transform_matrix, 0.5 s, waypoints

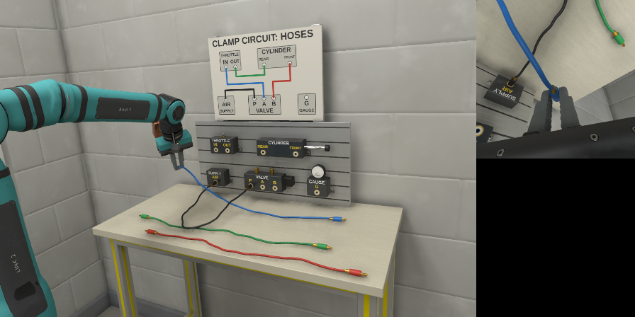R 612 188 173, 26 30 -92, -93 34 -15, 12. Camera -77 -859 500, 66 71 -25, 72 -69 -7
matrix: -0.267 -0.928 0.260 0.612 -0.889 0.342 0.305 0.188 -0.372 -0.150 -0.916 0.173; gripper: 0.012

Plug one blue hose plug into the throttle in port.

matrix: -0.659 -0.556 0.507 0.686 -0.520 0.823 0.227 0.169 -0.544 -0.115 -0.831 0.201; gripper: 0.000
